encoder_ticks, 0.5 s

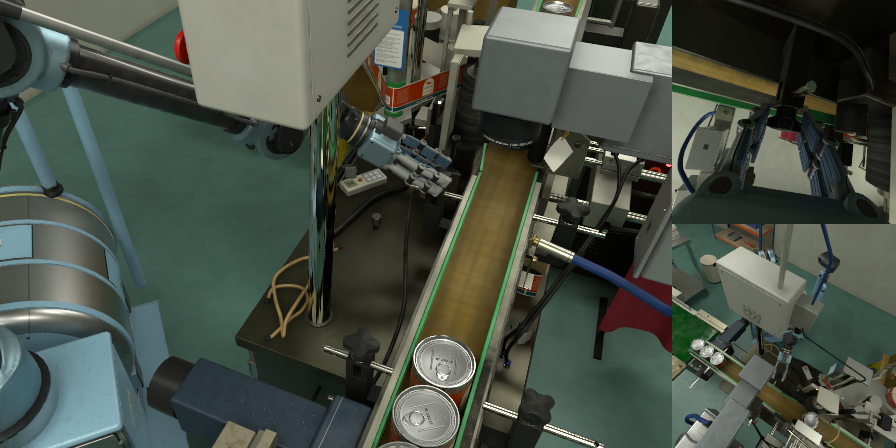R joints -101 27 125 -49 49 -119, 234 868 884, 43 75 -50, -87 50 1, 48. Camera 971 374 1553, -68 27 -68, 37 93 0
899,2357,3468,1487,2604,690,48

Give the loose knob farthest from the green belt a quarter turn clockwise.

857,2430,3402,1413,2846,882,42
